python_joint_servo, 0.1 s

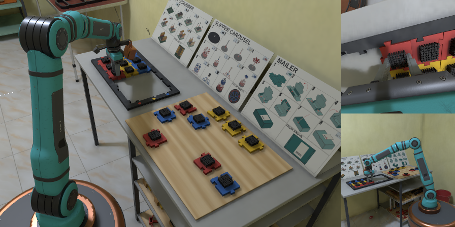R joints -36 13 103 0 64 47, 619 412 39, -1 0 -100, 19 98 0, 41. Camera -84 -807 893, 52 58 -63, 76 -66 2
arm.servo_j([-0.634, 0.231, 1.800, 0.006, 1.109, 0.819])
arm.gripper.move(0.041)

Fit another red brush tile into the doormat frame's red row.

arm.servo_j([-0.636, 0.234, 1.811, -0.002, 1.090, 0.823])
arm.gripper.move(0.031)
